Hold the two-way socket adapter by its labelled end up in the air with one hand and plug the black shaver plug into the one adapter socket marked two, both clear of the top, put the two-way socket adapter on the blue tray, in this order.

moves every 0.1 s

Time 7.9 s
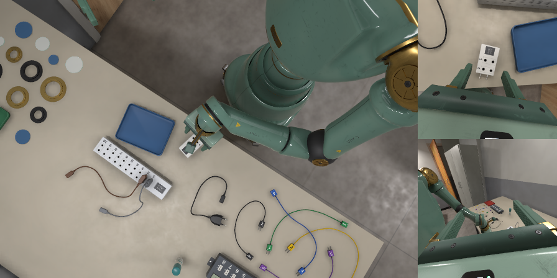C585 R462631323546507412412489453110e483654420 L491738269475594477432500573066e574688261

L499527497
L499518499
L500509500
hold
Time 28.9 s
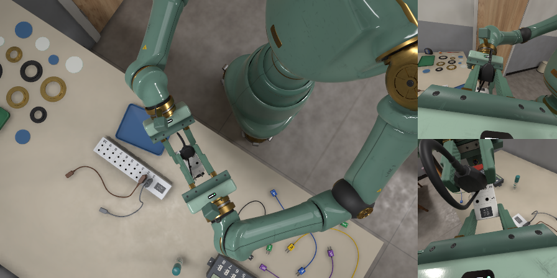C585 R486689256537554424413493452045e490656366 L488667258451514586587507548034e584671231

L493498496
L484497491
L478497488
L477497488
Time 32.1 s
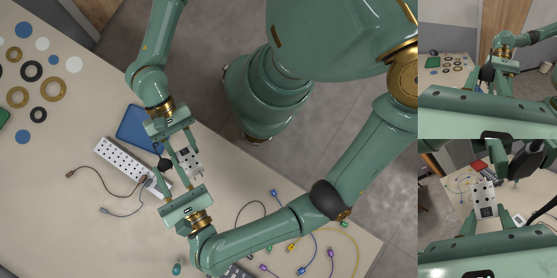C585 R486689256537554424413493452045e490656366 L476666251451514586587507549034e570666231

hold
hold
hold
hold
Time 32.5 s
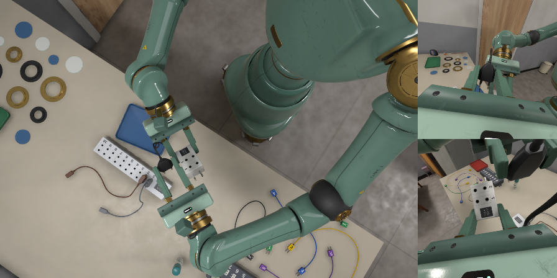C585 R486689256537554424413493452045e490656366 L476666251451514586587507549034e570666231

hold
hold
hold
hold
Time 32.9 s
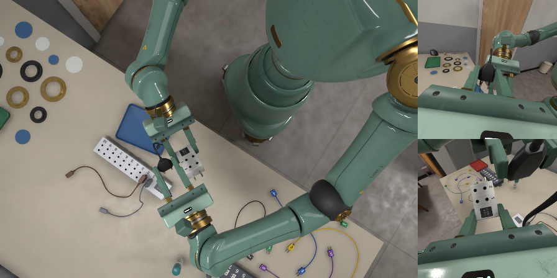C585 R486689256537554424413493452045e490656366 L476666251451514586587507549034e570666231

hold
hold
hold
hold
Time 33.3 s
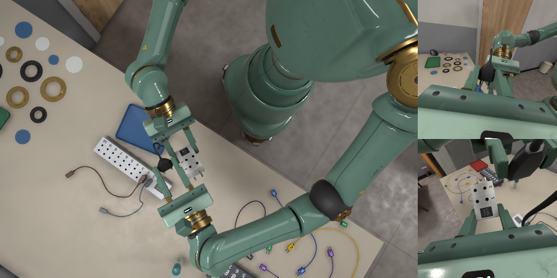C585 R486689256537554424413493452045e490656366 L476666251451514586587507549034e570666231

hold
hold
hold
hold
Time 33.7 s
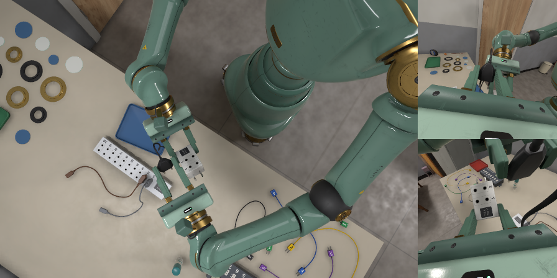C585 R486689256537554424413493452045e490656366 L476666251451514586587507549034e570666231

hold
hold
hold
hold
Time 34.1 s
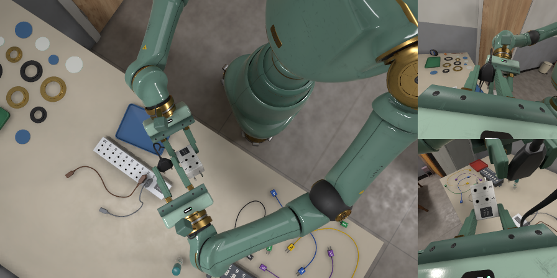C585 R486689256537554424413493452045e490656366 L476666251451514586587507549034e570666231

hold
hold
hold
hold
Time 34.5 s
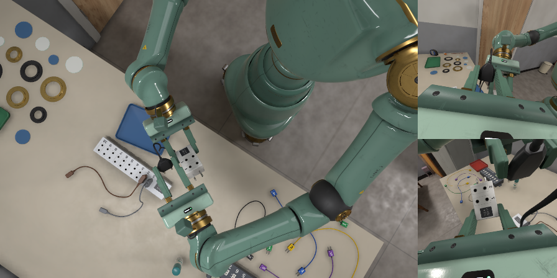C585 R486689256537554424413493452045e490656366 L476666251451514586587507549034e570666231

hold
hold
hold
hold
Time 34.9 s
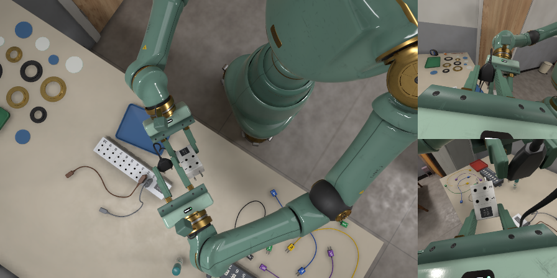C585 R486689256537554424413493452045e490656366 L476666251451514586587507549034e570666231

hold
hold
hold
hold
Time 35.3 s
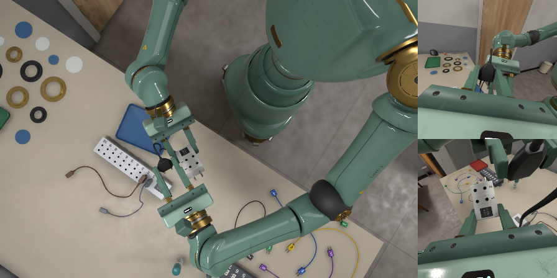C585 R486689256537554424413493452045e490656366 L476666251451514586587507549034e570666231

hold
hold
hold
hold
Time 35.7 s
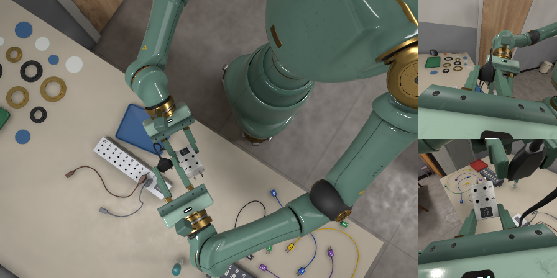C585 R486689256537554424413493452045e490656366 L476666251451514586587507549034e570666231

L510500504
L520501508501500500500
L526502510
L527503510501501500500
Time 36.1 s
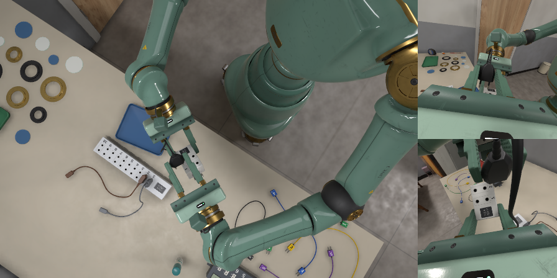C585 R486689256537554424413493452045e490656366 L484666254451514586587507549034e577669231

L523503509
L517503506501501500500
L510502504
hold
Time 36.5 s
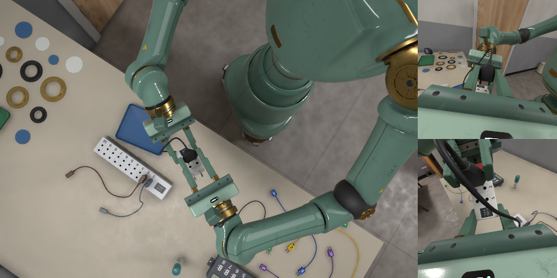C585 R486689256537554424413493452045e490656366 L490668256451513586587506548034e585671231

hold
hold
hold
hold
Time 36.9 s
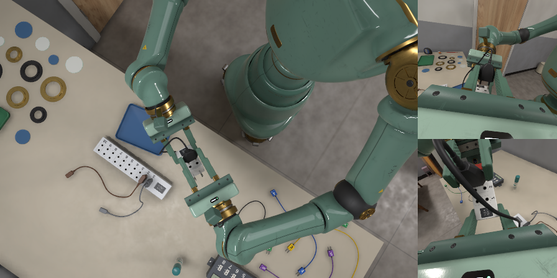C585 R486689256537554424413493452045e490656366 L489668256452513587588506548034e585671231

hold
hold
hold
hold
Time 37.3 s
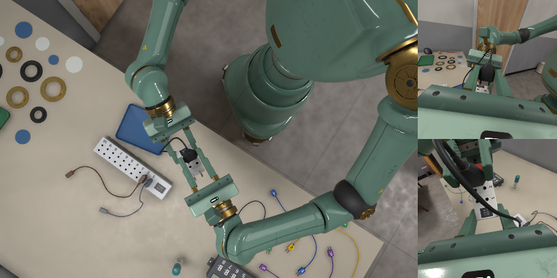C585 R486689256537554424413493452045e490656366 L489668256452513587588506548034e585671231

hold
L501502499
L501505497501500499500
L502507496
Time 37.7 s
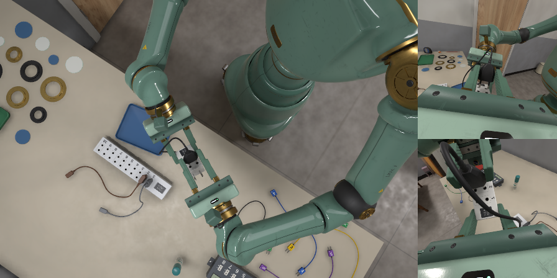C585 R486689256537554424413493452045e490656366 L490669255452512587588505548034e585671231

L502508496500500500500
L502509496
L502507497
L501504498
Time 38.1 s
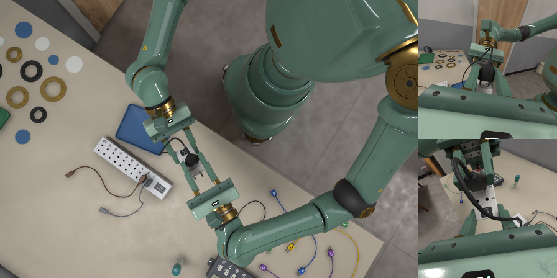C585 R486689256537554425413493452045e490656366 L490672254452512587588505548034e585671232

L501502499
hold
hold
hold
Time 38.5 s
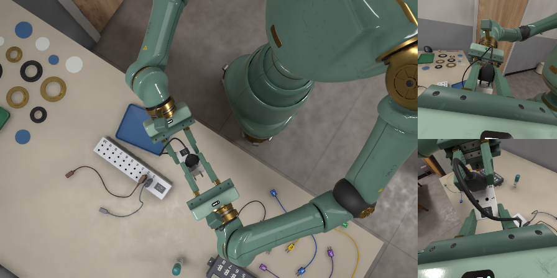C585 R486689256537555425413493452045e490656366 L490672254452512587587505548034e585671232

hold
L500505497501498497500
L501509495502497495500
L503509496498501501500
L504505499495504507500
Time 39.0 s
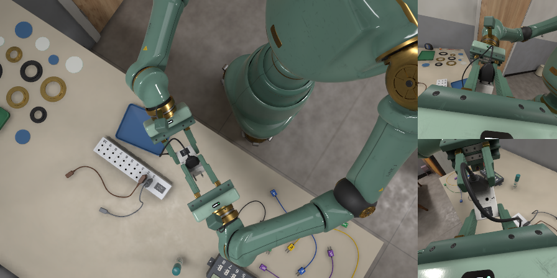C585 R487689256537555425413493452045e491656365 L490674253450512586587502550034e585672232

L501503499498501501500
L499503498502496493500
L501503499500499498500
L504503500495504505500
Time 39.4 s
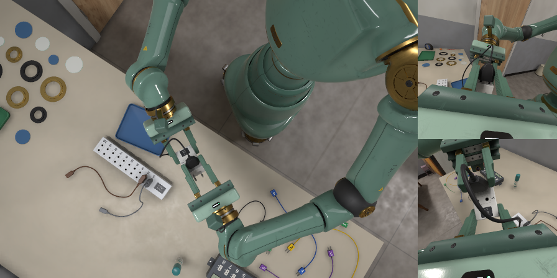C585 R486690256537555425413493452045e490656365 L490675253450512586587502550034e585672232

L502503499498501501500
R499497502498499499500 L499503498502496493500
L501503498500499498500
R500496501498500500500 L503503499495504505500
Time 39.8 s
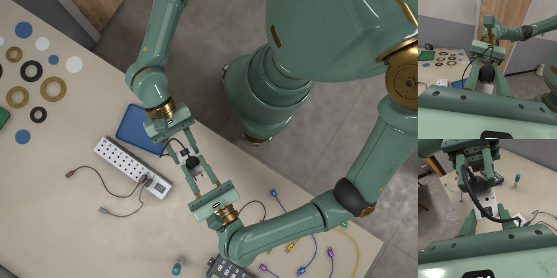C585 R486690256537555425413492452045e491656365 L491675252451511586587504549034e585672232

L502503499498501501500
L499503498502497493500
L501503499500499498500
L504503499495503505500
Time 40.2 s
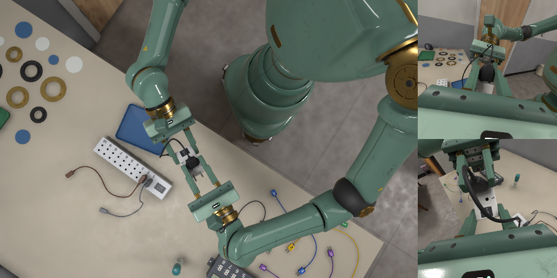C585 R486690256536555425413492452045e491656365 L491675252451511586587504549034e585672232

L502504499498501501500
L499503498502497493500
L501503499499499497500
L504503499495503505500
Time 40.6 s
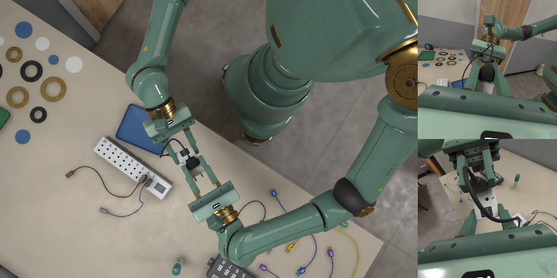C585 R486690256537555425413493452045e491656365 L491675252450512586587502550034e585672232

L502504499498501501500
L499503498502497493500
L501503498500499497500
L504503499495504506500
